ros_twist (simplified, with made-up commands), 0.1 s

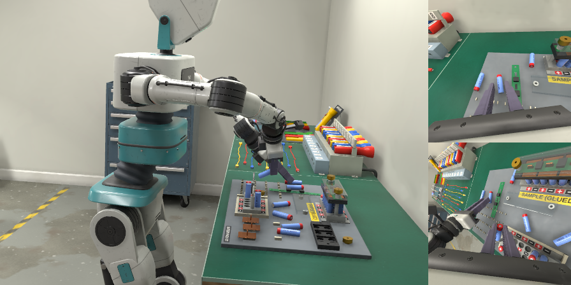R 437 55 135, 3 65 -76, 22 -75 -63, 17. L 490 251 58, 66 25 -71, 35 -94 0, 29. Base. Camera 495 -1704 554, -14 97 -19, 99 16 5

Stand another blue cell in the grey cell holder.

right_twist: {linear: {x: -0.054, y: -0.041, z: 0.039}, angular: {x: 0.15, y: -0.60, z: 0.39}}
right_gripper: {position: 0.000}
left_twist: {linear: {x: 0.000, y: 0.000, z: 0.000}, angular: {x: 0.00, y: 0.00, z: 0.00}}
left_gripper: {position: 0.029}
cmd_vel: {linear: {x: 0.000, y: 0.000}, angular: {z: 0.00}}
